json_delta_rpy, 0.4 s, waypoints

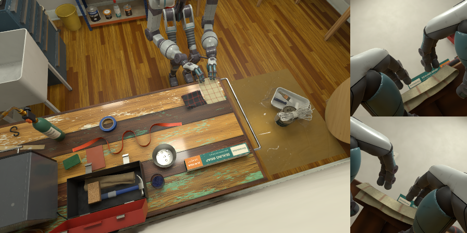R 602 -48 -4, 80 22 -56, 54 14 83, 68, tips 22 14 153, 30 102 155, 5 102 155. L 600 45 -6, 79 -23 -56, -55 14 -83, 67, tips 21 -14 153, 30 -102 155, 6 -102 155. Base. Camera 1421 -489 1192, -43 13 -90, 28 96 0

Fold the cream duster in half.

{"right": {"position": {"x": 5.6, "y": -1.2, "z": 11.2}, "rotation": {"roll": 0.0, "pitch": 0.1, "yaw": 0.0}, "grip": 0.52, "thumb": {"thumb_x": 0.0, "thumb_y": 1.9, "thumb_z": 0.0}, "index": {"index_x": 0.0, "index_y": -1.2, "index_z": 0.0}, "middle": {"middle_x": 0.0, "middle_y": -2.4, "middle_z": 0.0}}, "left": {"position": {"x": 6.3, "y": 0.9, "z": 11.2}, "grip": 0.51, "thumb": {"thumb_x": 0.2, "thumb_y": -3.1, "thumb_z": 0.0}, "index": {"index_x": 0.0, "index_y": 1.6, "index_z": -0.3}, "middle": {"middle_x": 0.0, "middle_y": 2.4, "middle_z": 0.0}}, "base": {"forward": 0.1, "left": 0.0, "turn_left": 0.0}}
